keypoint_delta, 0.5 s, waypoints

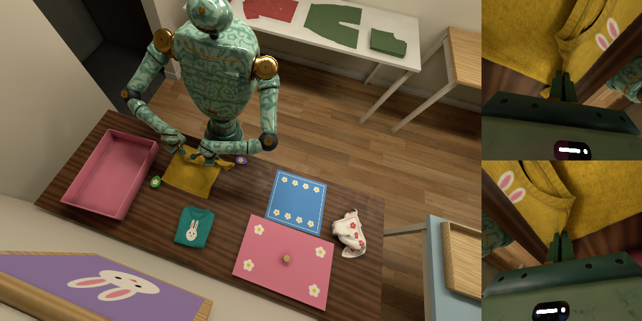R -300 1076 561, 3 99 10, -61 10 -79, 3. L -112 1077 494, 4 99 11, 0 -11 99, 3. Base. Camera 1124, 4 90 42, 100 -5 0

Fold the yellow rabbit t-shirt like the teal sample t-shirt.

R507477521493502490502500494 L507480520500501488495499497 B500500500
